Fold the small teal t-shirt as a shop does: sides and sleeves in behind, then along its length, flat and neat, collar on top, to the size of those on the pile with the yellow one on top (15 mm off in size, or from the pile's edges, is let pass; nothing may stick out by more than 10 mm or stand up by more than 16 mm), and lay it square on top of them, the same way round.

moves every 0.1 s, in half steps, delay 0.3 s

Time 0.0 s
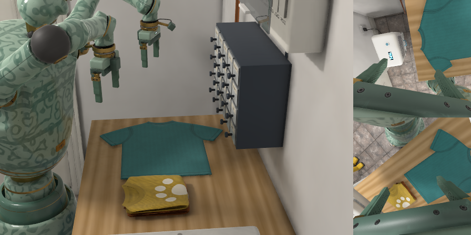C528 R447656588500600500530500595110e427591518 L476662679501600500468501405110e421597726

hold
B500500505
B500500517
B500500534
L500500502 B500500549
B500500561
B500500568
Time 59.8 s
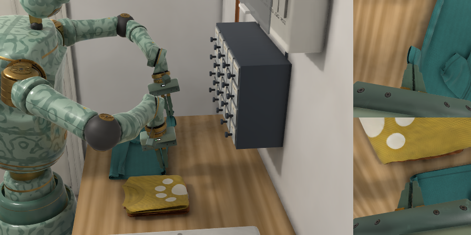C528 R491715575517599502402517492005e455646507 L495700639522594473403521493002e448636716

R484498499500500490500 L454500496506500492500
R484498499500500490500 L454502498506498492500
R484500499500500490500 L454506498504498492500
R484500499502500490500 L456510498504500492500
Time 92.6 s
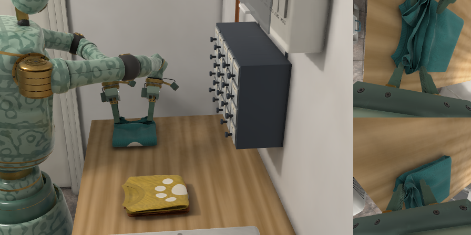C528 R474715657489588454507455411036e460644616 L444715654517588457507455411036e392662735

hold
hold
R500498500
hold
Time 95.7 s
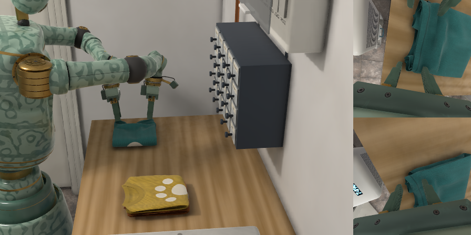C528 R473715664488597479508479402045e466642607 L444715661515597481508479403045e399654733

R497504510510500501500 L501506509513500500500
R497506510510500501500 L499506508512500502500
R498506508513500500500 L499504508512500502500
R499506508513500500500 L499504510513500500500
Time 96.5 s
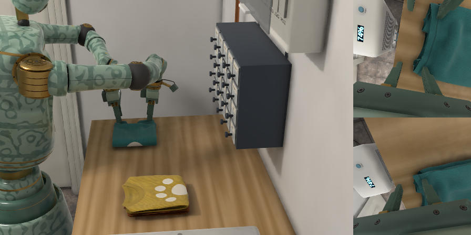C528 R473717669487599497508498400045e469645600 L444717665514599499508498400045e404650729

hold
hold
hold
R498500499
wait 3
R499486497 L501488498502500501500
R499474496503500499500e507478490 L499476497
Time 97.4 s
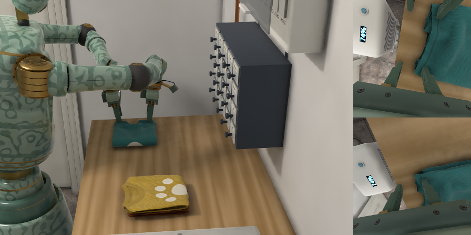C528 R472718669486599498508500400045e469646600 L444718666514599501508500400045e405650729

R500468494504500499500e511474485 L500468494502500501500
R500468487 L500466487504500501500
R502468480502500501500 L500468479
R503468472504500501500 L501470471504502499500
R503472463504500501500 L501472463504500499500
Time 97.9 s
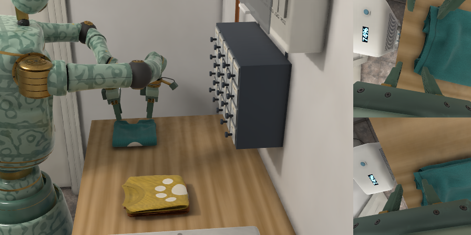C528 R472713668486599500508501400045e471643598 L444714665514599502508501400045e406647728

R504478455504500501500 L504476455504500499500
R504482447504500501500 L504482447504500501500
R504486440504500501500 L504488440504500501500
R506492435504500501500 L502492434504500499500
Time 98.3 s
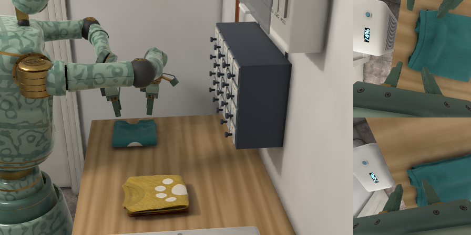C528 R473707663486599502508504400045e474639590 L445707659514599505508504400045e412641723

R505496432504500501500 L503496432504500499500e532498433
R504500430 L504500430
R506504430502500501500 L506504430502500501500
R505508432504500501500 L505506432504500499500
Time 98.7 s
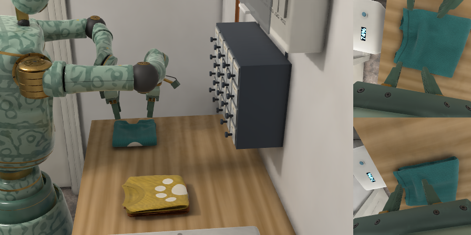C528 R475704649486599506508507401045e477637572 L446704645514599508508507401045e421637707

R504508436e494500435 L504508436
R503508444503500499500 L504508442503500499500
R503508453503500499500 L501508450503500499500
R503510459502500501500 L501508456
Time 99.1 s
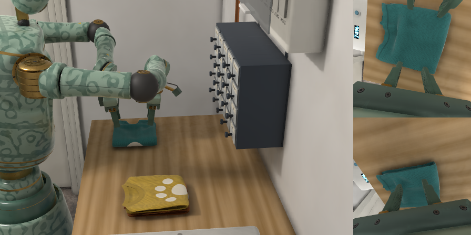C528 R476705636485599508508510401045e477638560 L447705633513599511508510401045e425637696

R500508466 L503508465502500501500
R500504481 L502504482
R500500494500500500500 L500500494
hold
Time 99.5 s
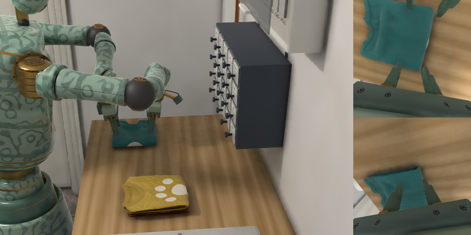C528 R477707626486598511508512401045e475639549 L447707621513598513508512401045e427638683

hold
R500504500 L498504499
R500510500 L497510501
R497516501 L499516502
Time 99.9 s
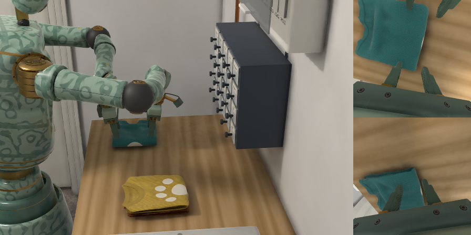C528 R477708623485598511508512401045e475639546 L448708619513598514508513401045e427639680

R497518501 L499518502
R497520501 L499520502
R499520502 L497520501
R499522502 L497522501e497524503
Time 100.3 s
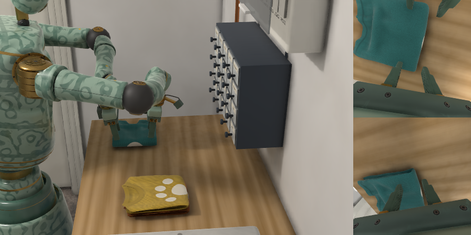C528 R477711623485598511508512401045e475641547 L448711619512598513508512401045e427641680

R499522502 L500522500
R499522502 L499522502
R499522502 L499520502
R497520501 L499520502
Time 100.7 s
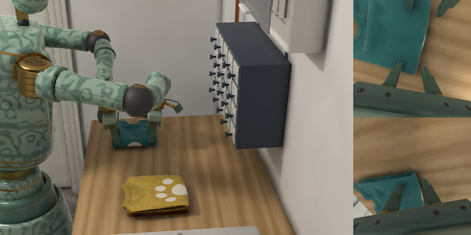C528 R477715624485598510508512401045e475644548 L448715619512598513508512401045e426645680

R499518502 L499518502
R499516502 L498516499
R497514501 L498512499
L500508500
